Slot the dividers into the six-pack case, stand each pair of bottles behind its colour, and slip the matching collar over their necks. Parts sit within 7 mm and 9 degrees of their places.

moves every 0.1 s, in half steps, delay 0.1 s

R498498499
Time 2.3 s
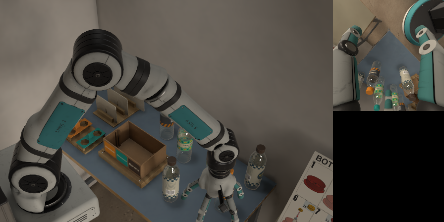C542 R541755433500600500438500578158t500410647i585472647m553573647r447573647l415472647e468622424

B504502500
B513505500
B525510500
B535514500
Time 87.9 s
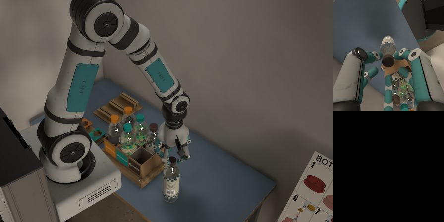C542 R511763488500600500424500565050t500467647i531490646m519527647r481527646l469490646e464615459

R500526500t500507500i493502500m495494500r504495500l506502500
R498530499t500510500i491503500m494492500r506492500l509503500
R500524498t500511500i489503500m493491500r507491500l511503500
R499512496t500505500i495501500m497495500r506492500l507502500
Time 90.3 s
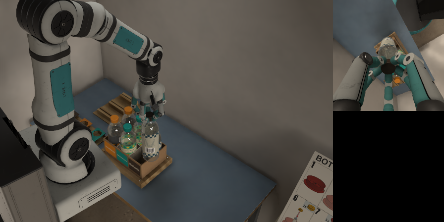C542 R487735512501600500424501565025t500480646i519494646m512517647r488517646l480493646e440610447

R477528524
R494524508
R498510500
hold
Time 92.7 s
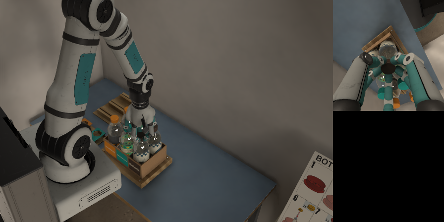C542 R483769517499600499424499565025t500480646i519494646m512517647r487517646l479494646e457618474

Rt500508496i491502495m492491494r507490494l511504494
Rt500503499i497501499m497497499r502497499l504501499
R501500498t500499500i501500500m501500500r500501500l500499500
Rl499500500
R499502496t500499500m500501500r500500499
Ri501500500m500501500r499500500l499500500
Rt500497500i503499500m501503500r498502500l497499500
Rt500492500i507497500m505507499r496506500l493498500
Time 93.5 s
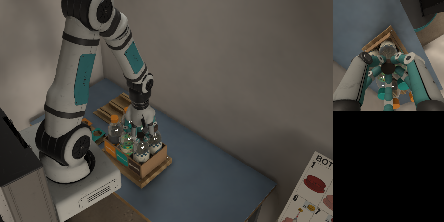C542 R483769516499600499424499565030t500478647i521493646m513519647r486519646l477493646e457618474

Rt500489500i510497500m507509499r493509500l490497500
Rt500492500m505507500r495506500l493498500
hold
Rm501501500r500501500l499499500
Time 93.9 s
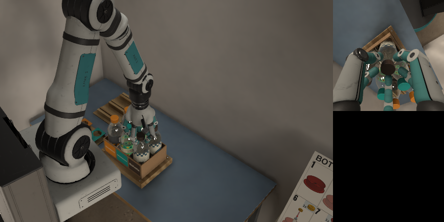C542 R483769516499600499424499565049t500467647i530490646m519526646r480526646l469490646e457618474

R501496498
R501486498
R500472498
R499460496
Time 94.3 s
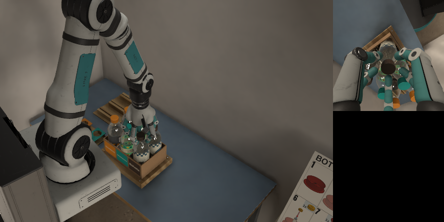C542 R483768516499600499424499565050t500467647i531490646m519527646r481527646l469490646e456617472

R499454496
R500460498
R500470498
R501482498
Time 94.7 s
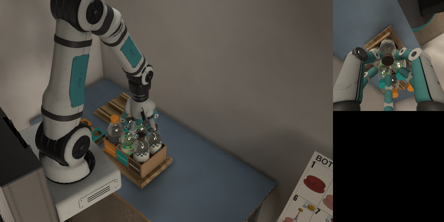C542 R483759516499600499424499565050t500467647i532490646m519527646r481527646l469490646e451614465

hold
hold
R500500498
hold
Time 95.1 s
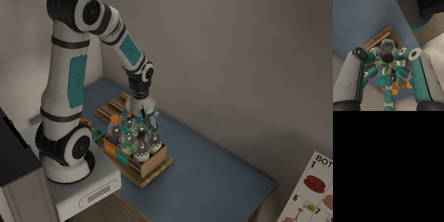C542 R483758516499600499424499565050t500467647i532490646m519527646r481527646l469490646e451614465

hold
Rt500497501i504498502m502502501r498502501l496499502
Rt500484505i520493505m510513505r490513505l483495504
Rt500465505i549484502m520528505r478530505l454485503
Rt500455500i568478487m529540500r474536501l435479490
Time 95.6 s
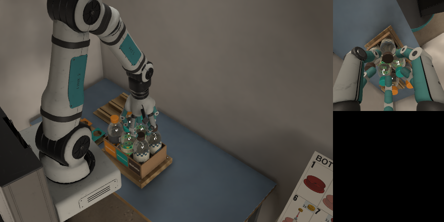C542 R483758516499600499424499565079t500451651i550484652m528538651r472538651l452485651e451614465

Rt500461496m524533496r475534496l443481484
Rt500475495m516522495l465488484
Rt500487496i514495491l484495490
Rt500494498i509497493r497504498l489497492
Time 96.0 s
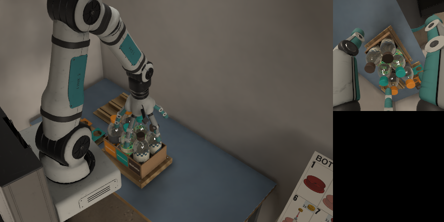C542 R483758516499600499424499565158t500411647i604466636m552572647r448571648l396466636e451614465

Rt500498499i507498495l491497493
Ri506498495
R496488501t500509501m498497500r502498500
R489470507t500513501i502499498m496494500r504495500
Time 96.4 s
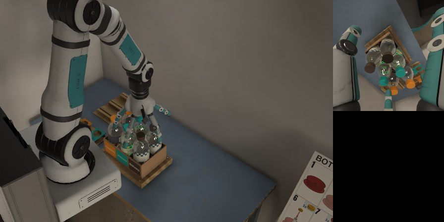C542 R483757517499600499424499565158t500411646i611464630m552572647r447572647l387463629e451613464

R468464520t500512500m494492499r506492500
R441472537t500509499m494492499r506491499
R420486554t500506499m494492499r506491499
R414500560t500505500m494492500r506492500
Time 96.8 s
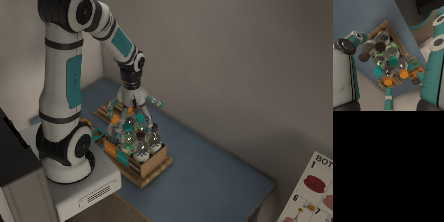C542 R471751525499600499424500565135t500425646i612463629m545562647r455561647l387463629e446612463

R412512562t500505500m494491500r506492500
R412516560500502502500t500505500m493491500r507491500
R412520560t500506500m493491500r507490500
R412524560502502501500t500507500m493491500r507490500
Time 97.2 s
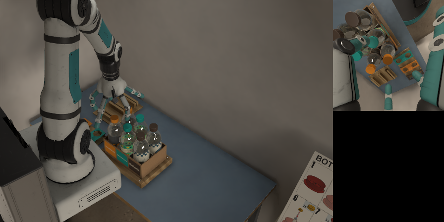C542 R452755538500600498425501566114t500432646i612463629m537551646r463551646l387463629e442615473

R414532560t500508500m493490500r507491500
R417542557t500508500m493490500r507491500
R426560551t500508500m493490500r507490500
R438578542502500501500t500508500m493490500r507490500
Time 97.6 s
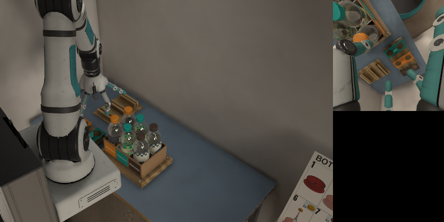C542 R435764551500600499425501566090t500441647i612463629m529540647r471541647l387463629e436622488

R454592530t500509500m493490500r507490500
R470600520t500510500m493490500r507490500
R484604510502502500500t500510500m493490500r507490500
R495604503t500511500m493490500r507490500
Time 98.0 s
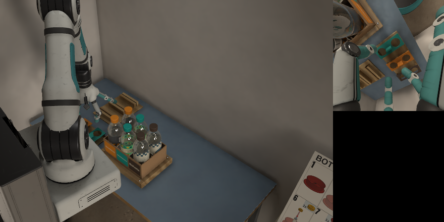C542 R427785556500600499425501567063t500453647i612463629m521529647r479529647l387463629e432635504

R500590498t500511500m493490500r507490500
R501566498t500512500m497496500r503496500
R501538498t500511500m497496500r503496500
R501516498t500511500
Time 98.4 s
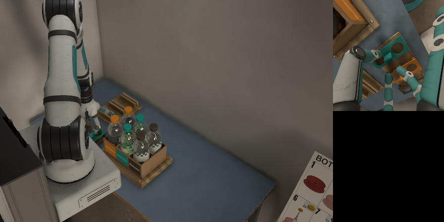C542 R427800557500600499426500567041t500467647i612463629m516521647r484522647l387463629e431645513

Rt500501499m498498499r502498499
Rt500503498i498501502m497495498r504495498l501501501
Rt500502500i501500500m500499500r501499500l500501500
R499504496t500503501m498498501r502497501
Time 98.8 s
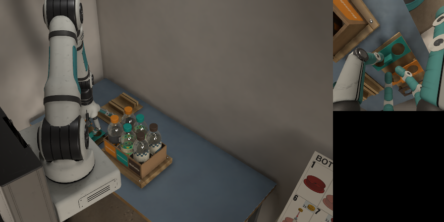C542 R427801557500600500426500567032t500472645i612463630m513518646r487518646l388464630e431645514

R501516496500498500500t500502501m498498501r502497501l499499499
R501524496t500504500m497496500r503496500l499499499
R501528498t500505500m496495499r504495499
R500526498i501500499m497495499r503495499
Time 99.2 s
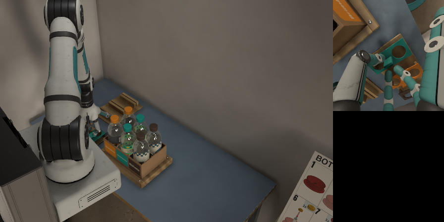C542 R427806556500600500425500566024t500476646i612464630m511515647r489515647l387463629e431649516

R500522498t500504500m497496500r503496500
R500512498t500505500m497496500r503496500
Rt500505500m497496500r503496500
Rt500505500m497496500r503496500
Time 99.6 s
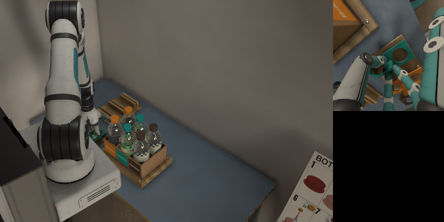C542 R427809556500600500425500566013t500482647i611464631m508510647r493510647l387463629e431652518

Rt500505500m497496500r503496500
Rt500505500m496496500r504495500
Rt500505500m495494502r505494502
Rt500505500
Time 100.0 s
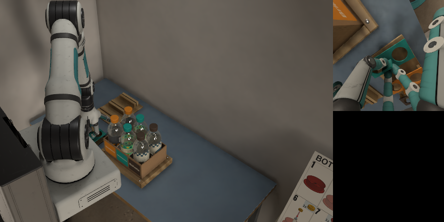C542 R427809556500600500425500566006t500487647i611464631m507507649r493507650l387463629e431652518

Rt500502498m495495497r505496497
Rt500505496i499500500m494494492r506494492l502501502
R500494498t500509494i496501503m493492490r508492490l505502505
R500480498t500509495i494502505l508503507
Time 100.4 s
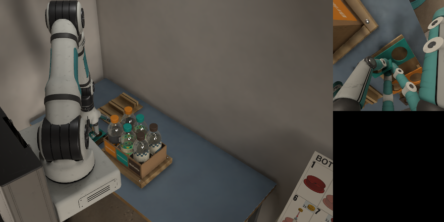C542 R427809556500600500425500566003t500488646i607465634m506506648r494506648l389464631e431651518

R501462498t500507496i495502504m493493493l508502506
R501442496t500506497i497501502r507492494l507502505
R500420498i498501501l506502505
R500402498l506502504
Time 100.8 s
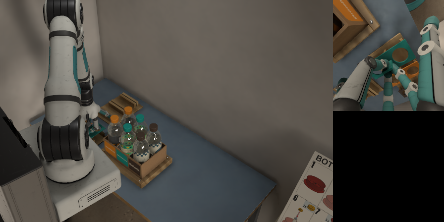C542 R427797556500600500425500566003t500489645i598468641m506507648r494506648l398467638e431642511

R503394497l506502504
R507390494500498500500
R516392490i504499497l504501502
R531398484
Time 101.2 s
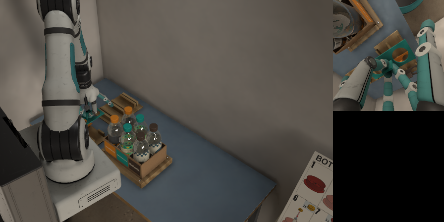C542 R429774556500600501425500566003t500489645i596469643m506507648r494506648l404469642e433628496

R550410476l503501502
R568424467i504498497l503501502
R581442460
R591460458l501500500
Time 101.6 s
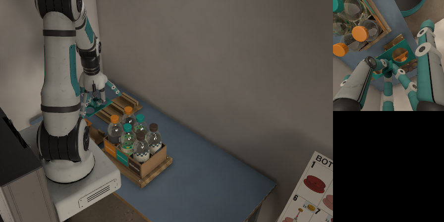C542 R443757549500600501425499566003t500489645i595469643m506507648r494506648l407470644e439618481

R596476456
R600486453
R598494454l502501501
R592502455500498498500
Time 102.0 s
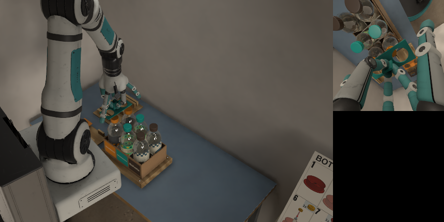C542 R463754540499600500425499566003t500489645i595469643m506507647r494506648l408470644e446615473

R575514463
R552522475
R527522485
hold
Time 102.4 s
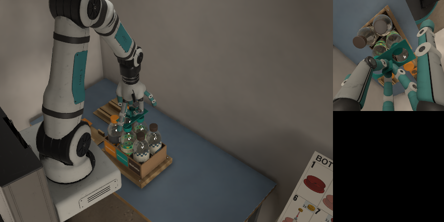C542 R475758534499600500424499565003t500489645i595469643m506507647r494506648l410471645e450616474

hold
R500498498
hold
R500506498500500498500
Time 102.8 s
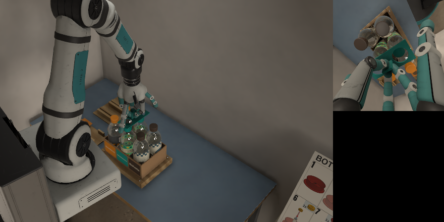C542 R475758534500600500424500565003t500489645i595469643m506507647r494506648l410471645e450616474

R496516501498500492500
R494522501498498490500
R496524501
R500524498500500498500
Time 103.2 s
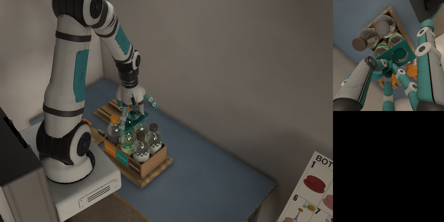C542 R475763535505600498423505564003t500489645i595469643m506507647r494506648l410471645e451618478

R501524498
R500522498
R500522498
R500522498
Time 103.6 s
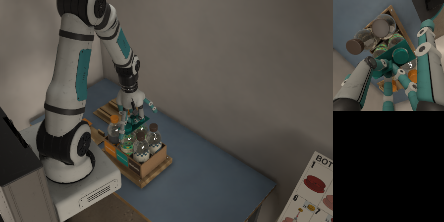C542 R475768535505600498424505564003t500489645i595469643m506507647r494506648l410471645e452621483

R501522496
R501516496
R499508496
hold
